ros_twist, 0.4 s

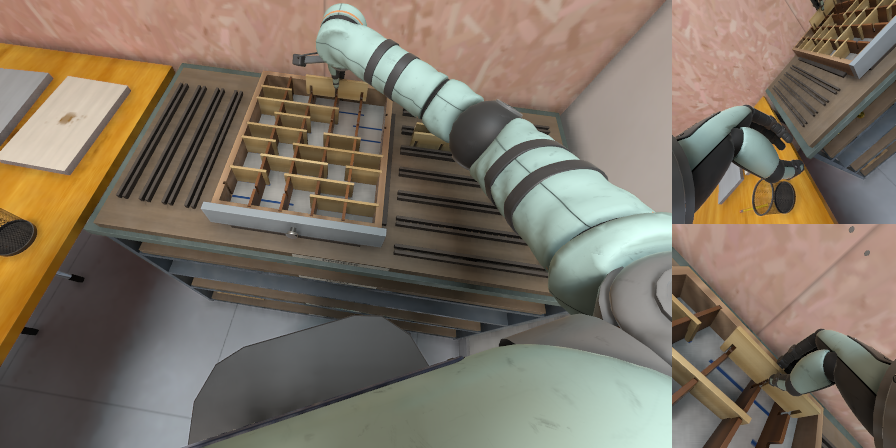R 704 -202 117, 7 -2 -100, 92 -38 7, 1, tips 13 33 104, 18 47 105, 3 47 105. L 403 390 228, 0 -1 -100, -90 43 0, 25, tips 13 -20 104, 18 -58 105, 3 -58 105. Base. Camera 124 -18 588, 42 -15 -89, -27 -96 4

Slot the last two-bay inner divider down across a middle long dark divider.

right_twist: {linear: {x: -0.002, y: -0.002, z: -0.038}, angular: {x: 0.00, y: 0.00, z: 0.00}}
right_gripper: {position: 0.000}
right_thumb: {thumb_x: 0.000, thumb_y: 0.000, thumb_z: 0.000}
right_index: {index_x: 0.000, index_y: 0.000, index_z: 0.000}
right_middle: {middle_x: 0.000, middle_y: 0.000, middle_z: 0.000}
left_twist: {linear: {x: 0.000, y: 0.000, z: 0.000}, angular: {x: 0.00, y: 0.00, z: 0.00}}
left_gripper: {position: 0.026}
left_thumb: {thumb_x: 0.000, thumb_y: 0.000, thumb_z: 0.000}
left_index: {index_x: 0.000, index_y: 0.000, index_z: 0.000}
left_middle: {middle_x: 0.000, middle_y: 0.000, middle_z: 0.000}
cmd_vel: {linear: {x: 0.000, y: 0.000}, angular: {z: 0.000}}
